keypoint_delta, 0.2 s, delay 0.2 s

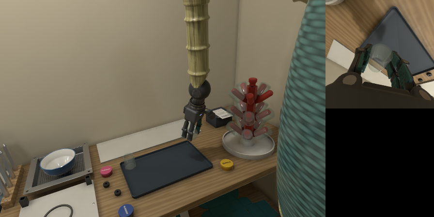R 81 517 835, -16 97 20, -64 5 -77, 50. Camera 673, -4 42 91, 100 9 0

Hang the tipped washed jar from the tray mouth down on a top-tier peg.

R521435509560500468558510497
